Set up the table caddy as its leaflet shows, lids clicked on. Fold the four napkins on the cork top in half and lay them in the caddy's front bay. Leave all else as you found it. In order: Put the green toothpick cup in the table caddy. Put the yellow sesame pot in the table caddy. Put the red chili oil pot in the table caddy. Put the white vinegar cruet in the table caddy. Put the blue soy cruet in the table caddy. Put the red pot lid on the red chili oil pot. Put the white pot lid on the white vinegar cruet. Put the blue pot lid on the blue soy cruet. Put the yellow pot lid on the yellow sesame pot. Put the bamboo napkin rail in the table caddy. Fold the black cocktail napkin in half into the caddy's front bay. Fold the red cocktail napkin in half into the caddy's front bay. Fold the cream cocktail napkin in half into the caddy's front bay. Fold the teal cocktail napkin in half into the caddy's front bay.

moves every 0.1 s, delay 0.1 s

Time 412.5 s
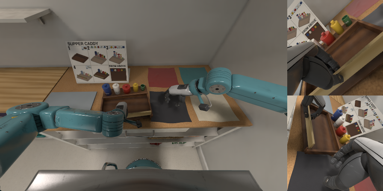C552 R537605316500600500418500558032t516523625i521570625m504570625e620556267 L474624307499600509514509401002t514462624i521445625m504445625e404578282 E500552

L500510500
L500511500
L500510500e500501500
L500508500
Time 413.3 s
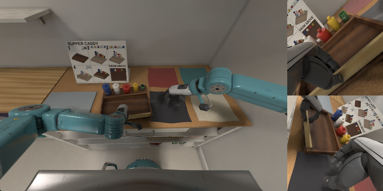C552 R537605316500600500418500558032t516523625i521570625m504570625e620556268 L474630308500600509514509401002t514462624i521446625m504445625e404579281 E500552

L500511499
Lt505466483
hold
L500511500
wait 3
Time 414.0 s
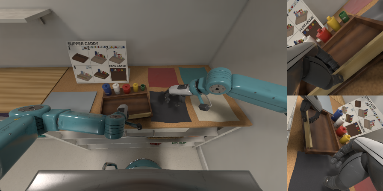C552 R537605316500600500418500558032t516523625i521570625m504570625e620557268 L474630308500600510514510401001t514462624i521446625m504445625e404580281 E500552

L499508499
L499505499
L500502500
L500500500
L500498500
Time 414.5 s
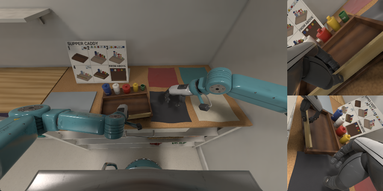C552 R537605316500600500418500558032t516523625i521570625m504570625e620556267 L474629307499600509514509401002t514462624i521445625m504445625e404580281 E500552

L500497500
L500497500
hold
hold
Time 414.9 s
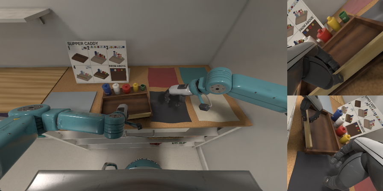C552 R537605316500600500418500558032t516523625i521570625m504570625e620556267 L474629307499600509514509401002t515462624i521445625m504445625e404579281 E500552

hold
L500501500
hold
L500502500
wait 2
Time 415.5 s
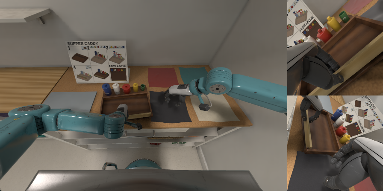C552 R537605316500600500418500558032t516523625i521570625m504570625e620556267 L474629307499600509514509401002t515462624i521445625m504445625e404580281 E500552

hold
Lt502482493i499512495m501506497
Lt501500500i500501500m500501500
Lt500501500i500499500m500499500
Lt500501500i500498500m500498500
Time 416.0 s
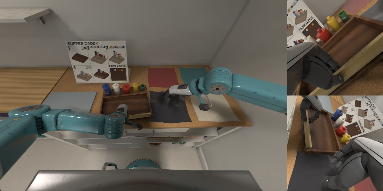C552 R537605316500600500418500558032t516523625i521570625m504570625e620556267 L474629307499600509514509401005t515464624i521444626m504444626e404580281 E500552

Lt500501499i500498499m500498499
Lt500502500i500497500m500497500
Lt500508500i500491500m500492500
Lt500511500i500488500m500489500
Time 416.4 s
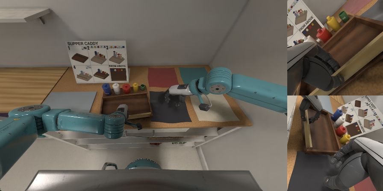C552 R537605316500600500418500558032t516523625i521570625m504570625e620556267 L474629307499600509514509401012t515467624i521440626m504440625e404580281 E500552

Li500491500m500491500
hold
hold
hold
